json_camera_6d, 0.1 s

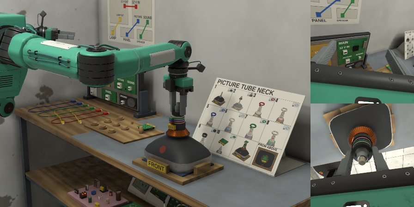R 79 23 1626, 1 97 25, 59 20 -78, 43. L -402 -328 2245, 99 7 15, 13 26 -96, 110. Base. Camera 637, 0 -97 -25
{"right": {"position": [0.079, 0.023, 1.626], "rotation": [0.808, -0.155, 0.569, 0.589, 0.198, -0.783], "gripper": 0.043}, "left": {"position": [-0.402, -0.328, 2.245], "rotation": [0.106, -0.962, -0.253, 0.127, 0.265, -0.956], "gripper": 0.110}, "base": [0.000, 0.000, 0.000]}

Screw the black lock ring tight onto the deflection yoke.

{"right": {"position": [0.078, 0.026, 1.626], "rotation": [0.995, -0.027, 0.094, 0.098, 0.255, -0.962], "gripper": 0.033}, "left": {"position": [-0.402, -0.328, 2.245], "rotation": [0.104, -0.962, -0.253, 0.127, 0.265, -0.956], "gripper": 0.110}, "base": [0.000, 0.000, 0.000]}
